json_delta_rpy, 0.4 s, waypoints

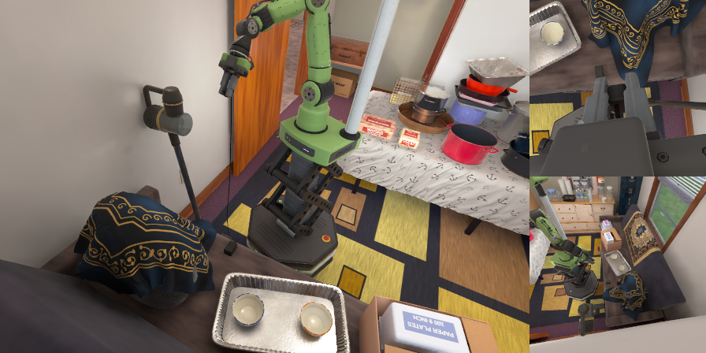R 394 -116 696, 56 19 -81, 41 -91 7, 17. Camera 957 677 1133, -54 -54 -64, -75 66 7

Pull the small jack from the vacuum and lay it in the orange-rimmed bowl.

{"arm": {"position": {"x": 10.6, "y": 150.2, "z": 27.5}, "rotation": {"roll": -0.2, "pitch": 3.1, "yaw": 2.3}, "grip": 0.00}}
